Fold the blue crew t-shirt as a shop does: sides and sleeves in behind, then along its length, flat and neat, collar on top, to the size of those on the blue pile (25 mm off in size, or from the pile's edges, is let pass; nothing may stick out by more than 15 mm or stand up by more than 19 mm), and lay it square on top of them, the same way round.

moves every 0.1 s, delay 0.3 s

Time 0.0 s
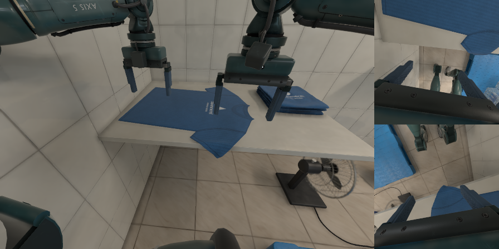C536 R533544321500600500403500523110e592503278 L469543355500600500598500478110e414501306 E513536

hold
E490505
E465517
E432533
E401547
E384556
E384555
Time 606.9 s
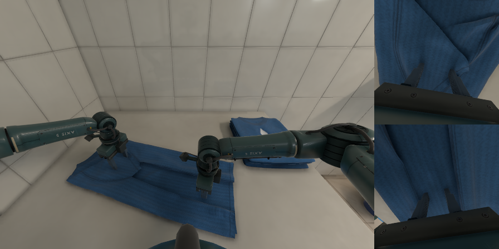C536 R517625317504600499528500596037e587554305 L424622347497600501528500596060e385547287 E500536

L500500500
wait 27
L500501500
R500501500
R500502500 L500502500
R500503500 L500502500
L500502500
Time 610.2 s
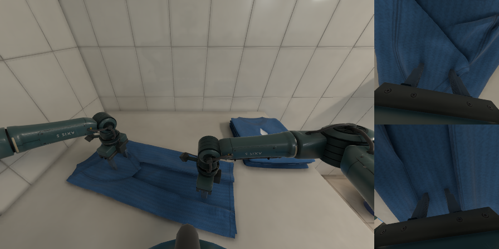C536 R517625317504600499528500596037e587554305 L424622347497600501528500596060e385547287 E500536

L500503500
L499503500
L499502500
L500502500
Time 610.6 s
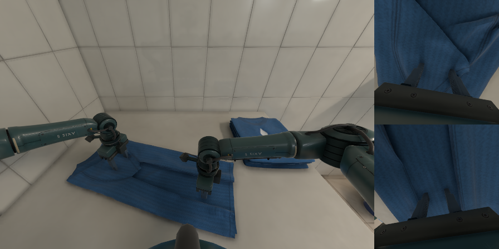C536 R517625317504600499528500596037e587554305 L424623347497600501528500596060e385548288 E500536

hold
L499502500
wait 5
R501502499 L500502499
R501502498 L500503497500499500500
R503502496 L501502494
R504502494500499500500 L503502491
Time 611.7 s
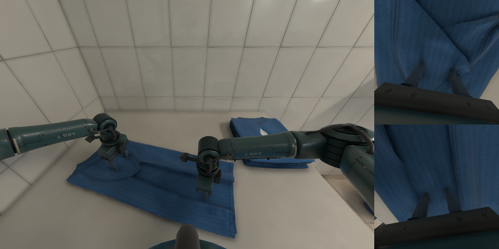C536 R517625317504600499528500596037e587554305 L424623347497600501528500596060e385548288 E500536

R506502494 L504503490500499500500
R507502494500499500500 L505502489
R508502493499498499500 L506502488499499500500
R509502492 L507502488499498500500
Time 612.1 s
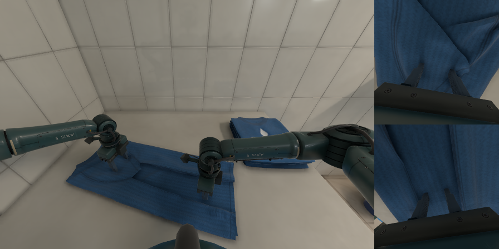C536 R518625315503600499527500596037e589554305 L425623345497600502528499596060e384548286 E500536

R511502492500499500500 L508502487
R512502492500499500500 L510503487499498500500
R513502492500498500500 L511503487
R514502492 L512502486500499500500
